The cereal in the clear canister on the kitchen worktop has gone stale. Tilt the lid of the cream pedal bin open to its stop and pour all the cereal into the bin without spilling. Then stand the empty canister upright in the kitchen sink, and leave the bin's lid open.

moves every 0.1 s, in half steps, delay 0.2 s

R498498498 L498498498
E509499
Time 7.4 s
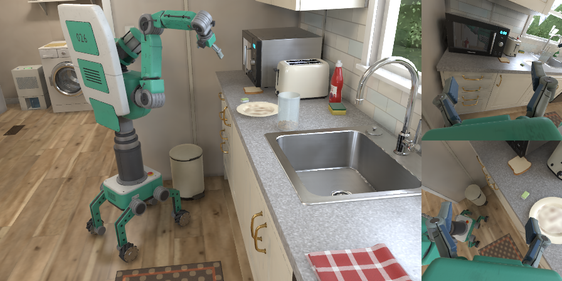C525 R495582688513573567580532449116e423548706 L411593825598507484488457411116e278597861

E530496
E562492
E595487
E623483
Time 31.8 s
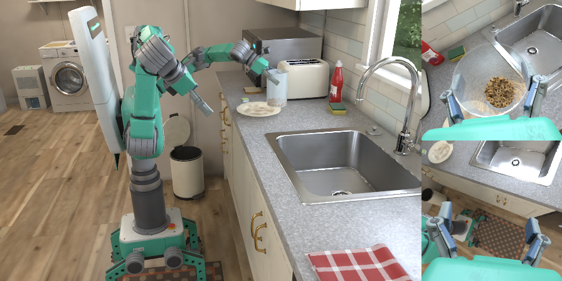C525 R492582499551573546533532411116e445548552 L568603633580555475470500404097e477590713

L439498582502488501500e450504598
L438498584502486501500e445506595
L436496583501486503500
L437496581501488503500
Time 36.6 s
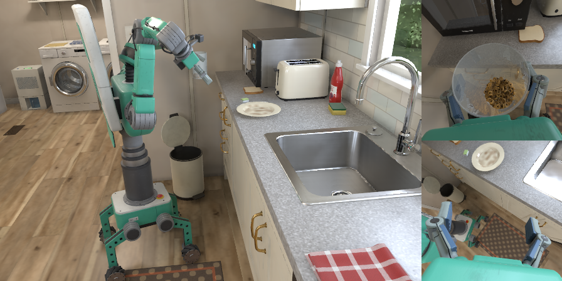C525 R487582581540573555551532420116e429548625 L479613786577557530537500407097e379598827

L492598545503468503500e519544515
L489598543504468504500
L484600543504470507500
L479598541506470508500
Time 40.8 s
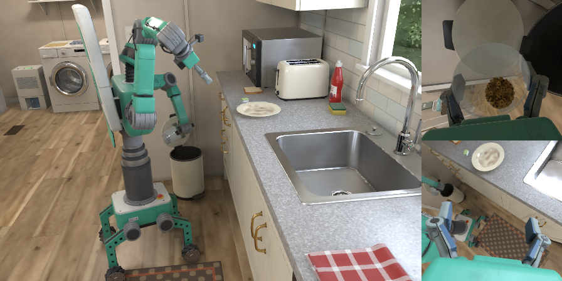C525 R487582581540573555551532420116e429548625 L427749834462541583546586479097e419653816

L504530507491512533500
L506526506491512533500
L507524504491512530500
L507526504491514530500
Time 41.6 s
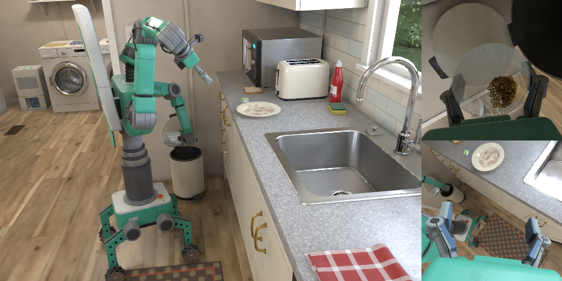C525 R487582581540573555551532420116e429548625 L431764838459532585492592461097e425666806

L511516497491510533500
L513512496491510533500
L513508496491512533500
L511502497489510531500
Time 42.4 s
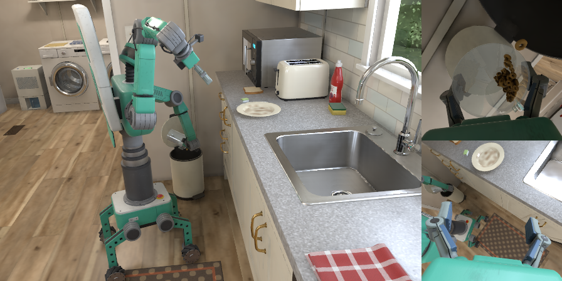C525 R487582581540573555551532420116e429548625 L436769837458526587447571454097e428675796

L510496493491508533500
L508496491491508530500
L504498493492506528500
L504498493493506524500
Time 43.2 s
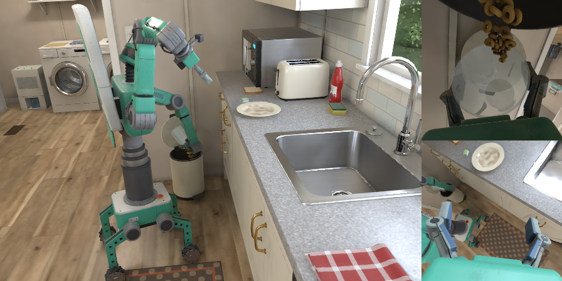C525 R487582581540573555551532420116e429548625 L439769835458520588420537453097e430679791

hold
L499496499500500500500
hold
hold
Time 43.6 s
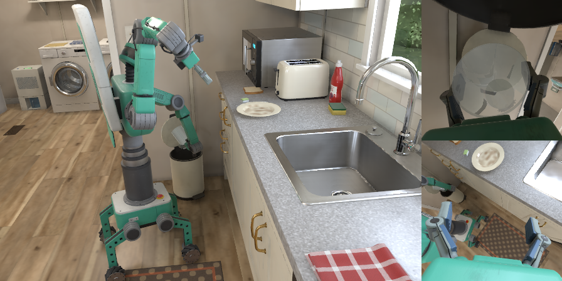C525 R487582581540573555551532420116e429548625 L440769835458520588420537453097e430679791

hold
hold
hold
hold
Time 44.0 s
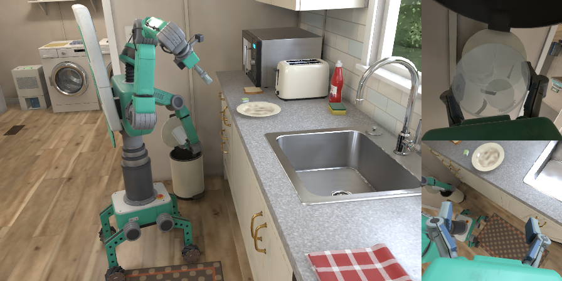C525 R487582581540573555551532420116e429548625 L440769835458520588420537453097e430678791

L497476494503500489500
L496454493505500477500
L497440494508498472500
L497434492509496467500
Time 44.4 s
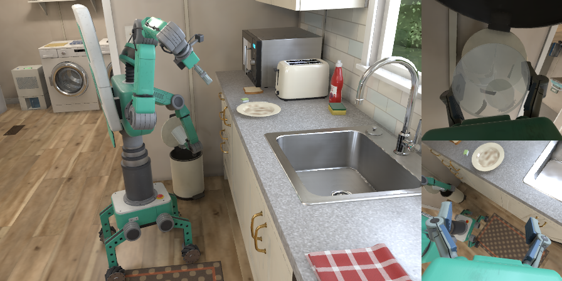C525 R487582581540573555551532420116e429548625 L439766835459522589422542454097e431672794

L497430492509496465500
L497430492508496463500
L496432490508496463500
L494432489508498463500
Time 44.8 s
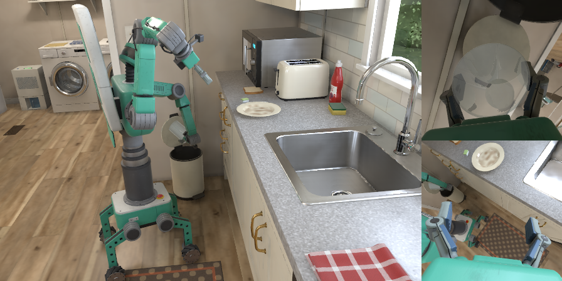C525 R487582581540573555551532420116e429548625 L439752833464526589436563456097e432656802

L494434489508498463500
L493434490507498465500
L493434490507498465500
L494434489505500463500
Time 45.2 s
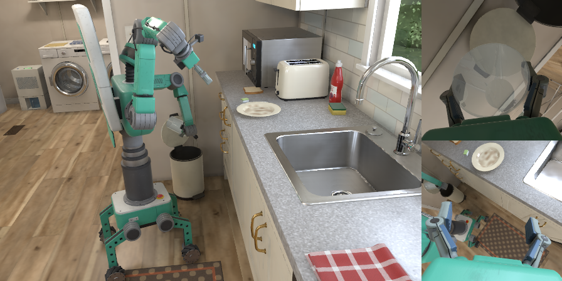C525 R487582581540573555551532420116e429548625 L438738831471531590457580458097e429642809

L496434487505500463500
L497432489502500463500
L503428486499500463500e476436513
L510424484498502465500e477428506
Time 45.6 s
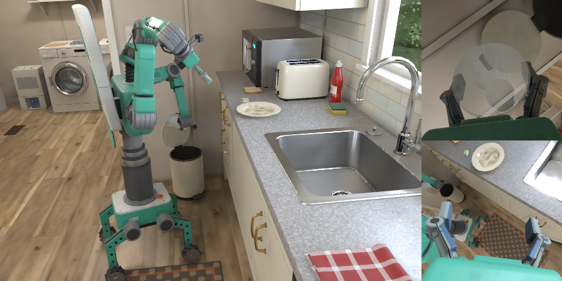C525 R487582581540573555551532420116e429548625 L437724829481536591481590461097e423628814

L520418480495502465500e469428506
L529414478492504465500
L543410475490506468500
L552410472485508472500
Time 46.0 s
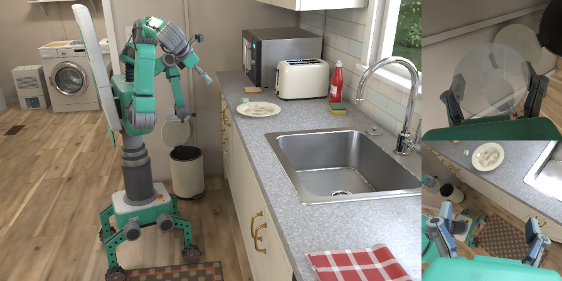C525 R487582581540573555551532420116e429548625 L440707826493543590506590458097e415611815

L559412471481510476500
L563414472480512478500
L563414472481512479500
L563414472481512479500
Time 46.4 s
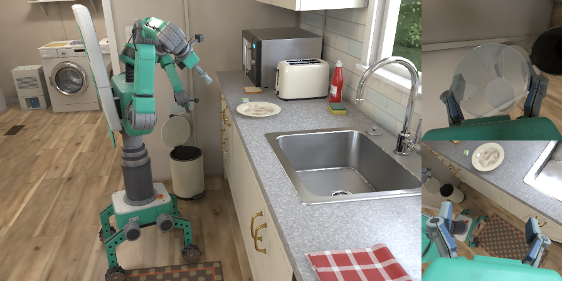C525 R487582581540573555551532420116e429548625 L454686820511555583522580444097e404597816

L563414469480512478500
L559412468480512478500
L553408465480512478500
L549406461478512476500
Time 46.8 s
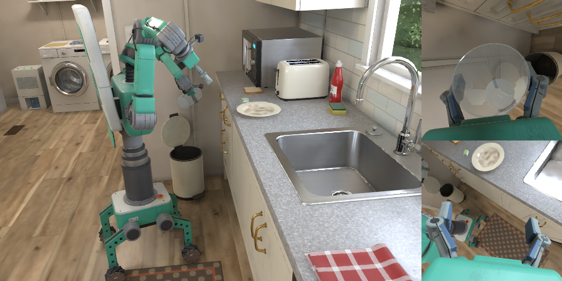C525 R487582581540573555551532420116e429548625 L466670815525563574528568433097e394589817

L540406458477512475500
L535404456477514475500e459500516
L528402454477514475500
L522402452477514475500
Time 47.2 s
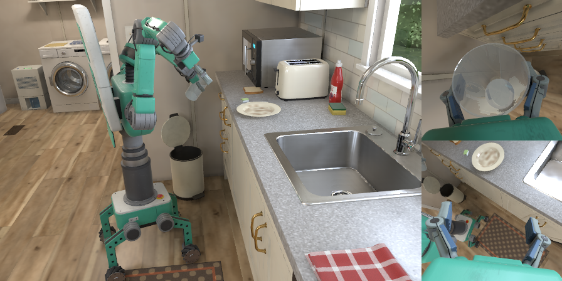C525 R487582581540573555551532420116e429548625 L476650807543568560532551420097e385585818

L515402447478514476500e466510515
L508402446478512476500e469514517
L499404446476512476500
L494404444476514476500
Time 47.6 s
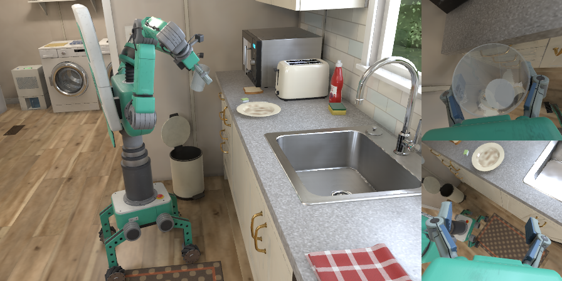C525 R487582581540573555551532420116e429548625 L480629796560567543531531410097e377585819

L488408444480514478500
L485416449481510479500
L487430456484508482500
L488444463488508486500
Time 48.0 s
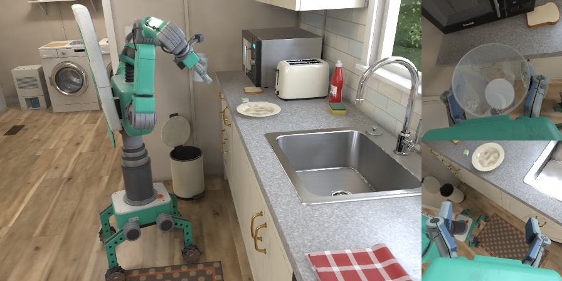C525 R487582581540573555551532420116e429548625 L479609785574561526526510404097e370583819

L493468479493506493500
L497488492497502497500
hold
hold
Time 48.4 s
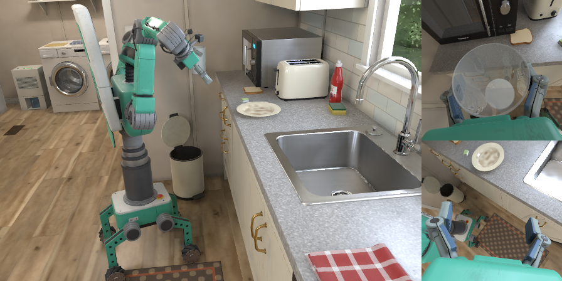C525 R487582581540573555551532420116e429548625 L477599779580557518522500402097e368583819

L499500496
hold
L499500496
L499500496
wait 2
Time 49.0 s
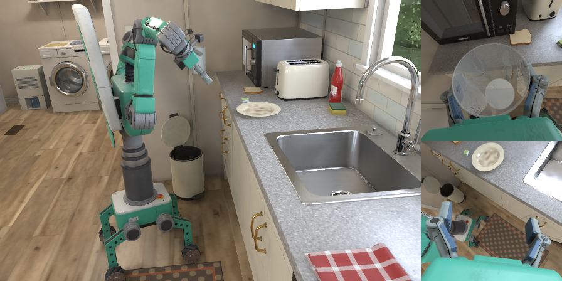C525 R487582581540573555551532420116e429548625 L477599779580557518522500402097e368583819

B500499499
B501495496
B501487492
L500498492500500500500 B502479488
B502471484
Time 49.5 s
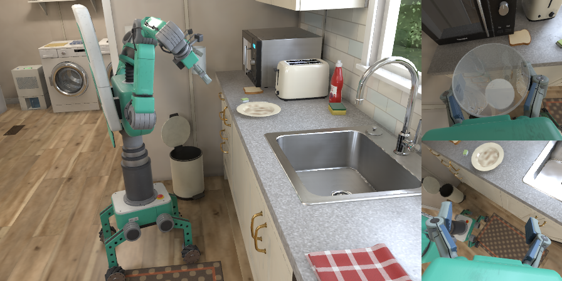C525 R487581579541573554550532419116e430548622 L479600778581556517521500402097e371583817

B502464480
B502458476
B503453473
B504450470
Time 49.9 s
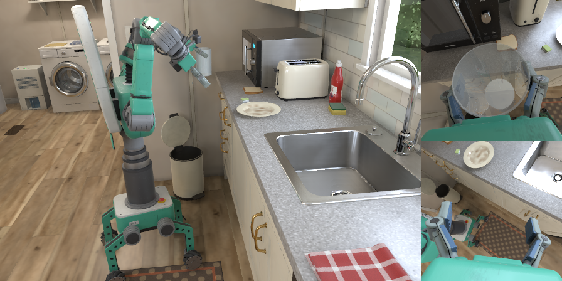C525 R488582559544573552545532417116e435548602 L491599757582557512515500401097e388580802

L496500505 B504446467
B504442464
B504437462
B504433460
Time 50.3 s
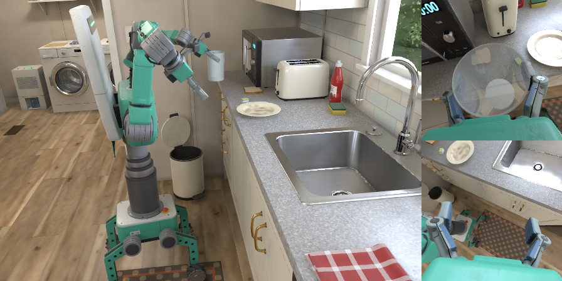C525 R486582528549573547537532413116e437548578 L509599725582557504505500400097e410581781

B504430459
B504428458
B504427457
B504427456
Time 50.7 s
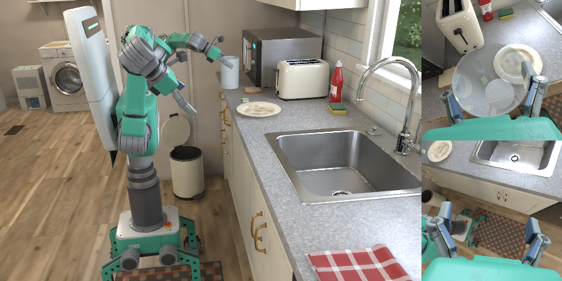C525 R478582484555573540524532408116e437548545 L528599676582557493491500400097e435581749

B504428457
B504426455
B505427461
B504432461
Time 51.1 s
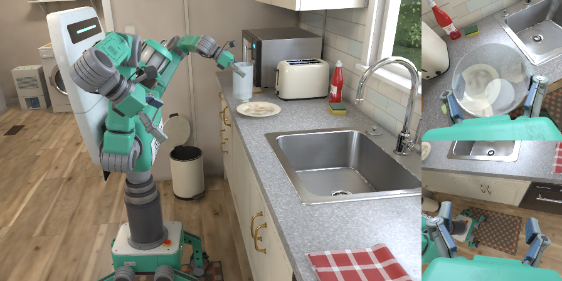C525 R467582448559573534514533406116e432548513 L539599634581557484480501402097e456583715

B504437462
B504442464
B504446467
B503450470
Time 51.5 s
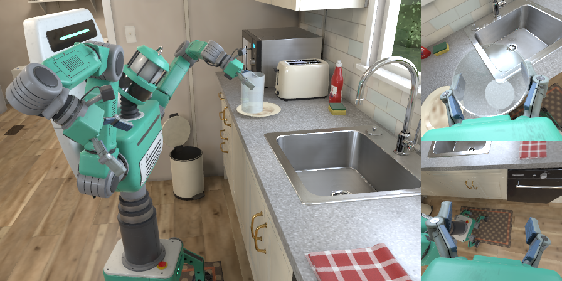C525 R449583413563572527503533406116e425548486 L542598589579556475468501405097e471585684

B503455473
B503459475
B502465479
B502471484
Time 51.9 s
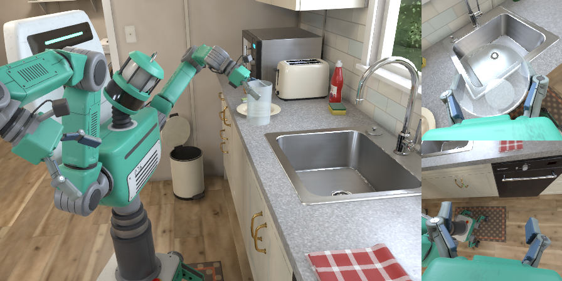C525 R437581394565573521495532405116e419549468 L544599561576556468461500408097e480586660

B502479488
B501486491
hold
hold
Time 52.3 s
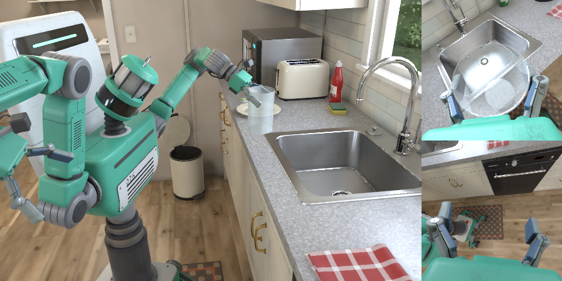C525 R430582382566573519491533406116e414549457 L544599544575556465457501410097e483586647

hold
hold
hold
hold
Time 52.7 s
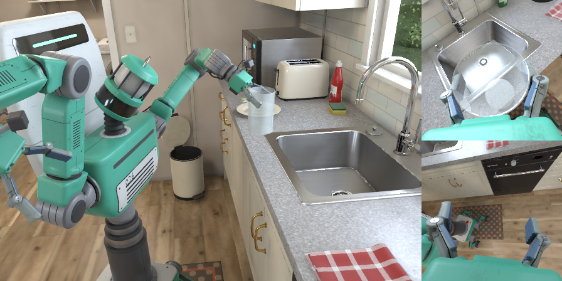C525 R430581383566573518491532406116e414549458 L544599546575556464457500410097e484586647

hold
hold
hold
hold
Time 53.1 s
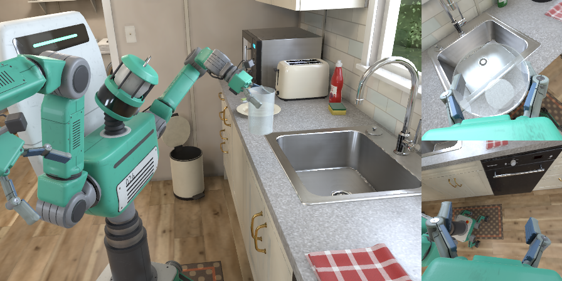C525 R430582382566573519491532406116e414548456 L544599545575556465457500410097e484585646

L529512489
L559520474500498500500
L582528465500496500500
L589528459
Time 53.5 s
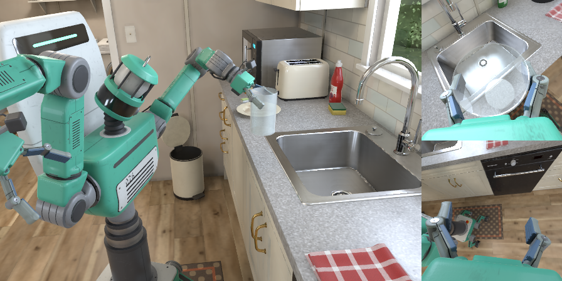C525 R430582382566573519491532406116e414549456 L552601541575557466458500409097e487585642

L593530458498498498500
L595530458498496498500
L595530458498496498500
L593530458498496498500
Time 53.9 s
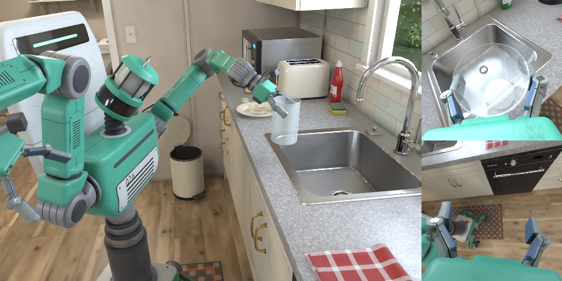C525 R430582382566573519491532406116e414549456 L571607532576556467460500408097e496584630

L593536460
L591544462498498498500
L584556465
L576568468
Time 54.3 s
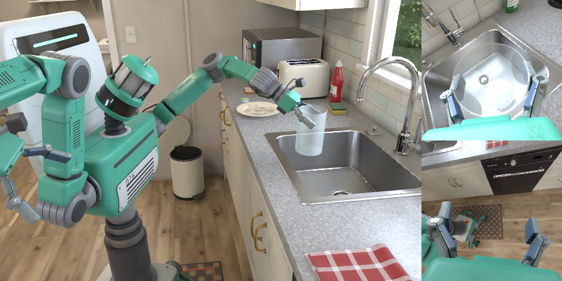C525 R430582382566573519491532406116e414549456 L588614524577556468462500408097e506588616

R502502502 L569578473
L563584477
L561588478
L559588478
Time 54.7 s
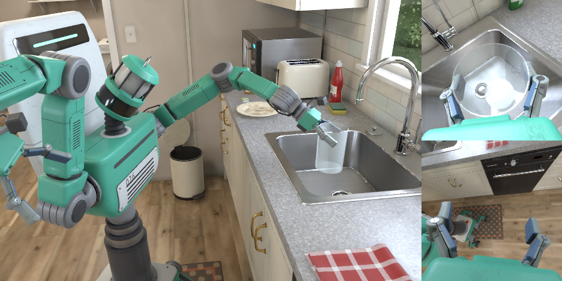C525 R430582382566573519491532406116e414548457 L603629518577556468462500407097e513596605

L554588480
L550586481
L544584485
L536584488500498500500
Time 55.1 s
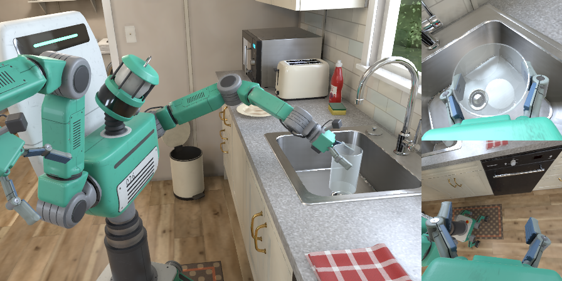C525 R430582382566573519491532406116e414548457 L615648513577555468462500408097e519608595

L527576491
L519564494
L512548499
L506538501
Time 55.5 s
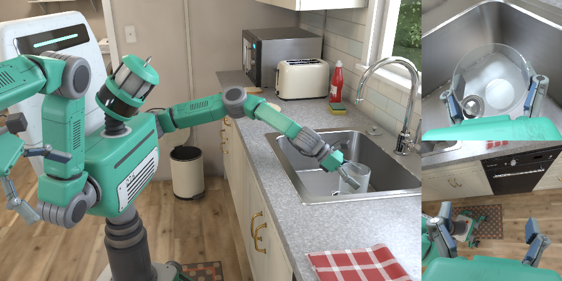C525 R430582382566573519491532406116e414548457 L621663511577556469463500407097e522617588

L502528500
L500522502
L502514502
L502514502
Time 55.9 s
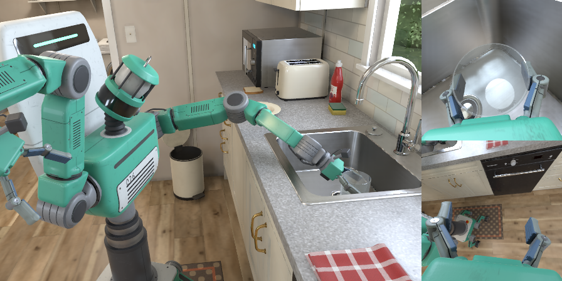C525 R429582382566573519491532406116e414548457 L621668510578555469463500407097e523620587

hold
hold
L502516502500500502518
hold
hold
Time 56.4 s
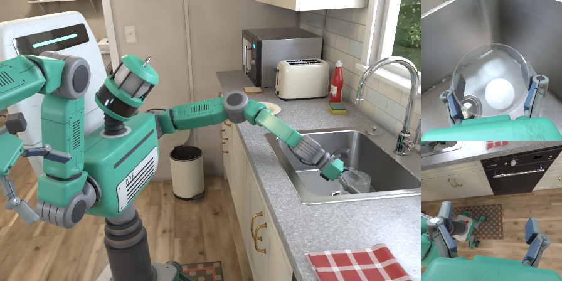C525 R429582382566573519491532406116e414548457 L621668510578555469463500407097e523620587

hold
L504502500
hold
L500498502
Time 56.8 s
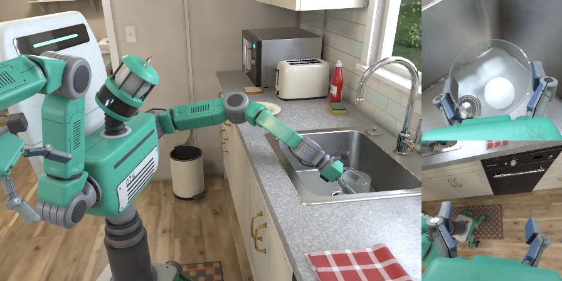C525 R430582382566573519491532406116e414549457 L621670511577555469463500407116e523621587

L493486505
L487466509
L479450510
L472442513
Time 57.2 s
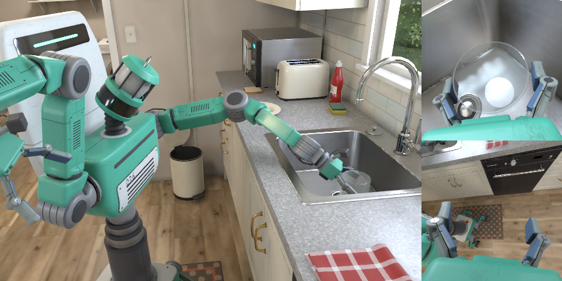C525 R430582382566573519491532406116e414548457 L619665511577555469463500407116e522618590

L464438518
L457438522e482452540
L449438523
L441440526
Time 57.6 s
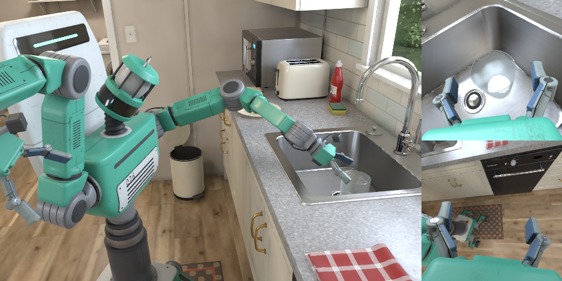C525 R430582382566573519491532406116e414549457 L611651515578555469463500407116e519608598

L437440527
L438442530
L443446526
L447452522
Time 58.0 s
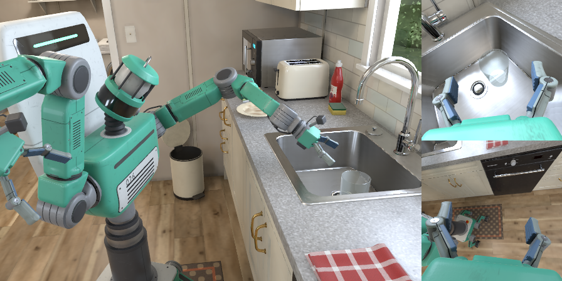C525 R429582382566573519491532406116e414549457 L598638520578555469463500407116e513598610

L456460519
L466470516
L483484510
hold
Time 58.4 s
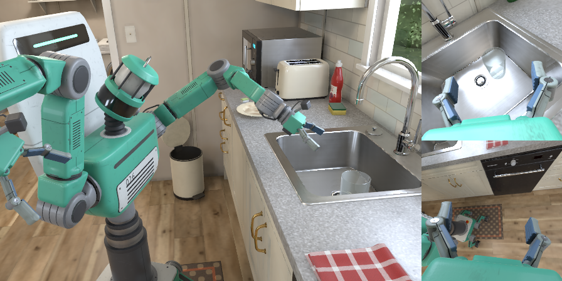C525 R429582382566573519491532406116e414549456 L587628524578555469463500407116e508592617

hold
hold
hold
hold
